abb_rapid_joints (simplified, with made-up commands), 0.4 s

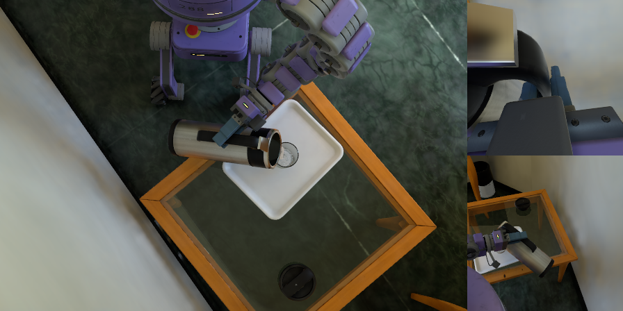R joints -47 33 -4 25 94 -26 -55, 451 65 656, 73 -66 -18, -5 -31 95, 19. Torso joints 46. Base. Camera 629 116 2187, -9 -1 -100, -6 100 -1
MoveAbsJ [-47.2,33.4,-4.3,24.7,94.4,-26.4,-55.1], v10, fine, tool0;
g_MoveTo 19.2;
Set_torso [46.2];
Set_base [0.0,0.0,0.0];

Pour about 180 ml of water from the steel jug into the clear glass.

MoveAbsJ [-47.6,33.5,-4.2,24.6,95.0,-26.6,-56.2], v10, fine, tool0;
g_MoveTo 0.0;
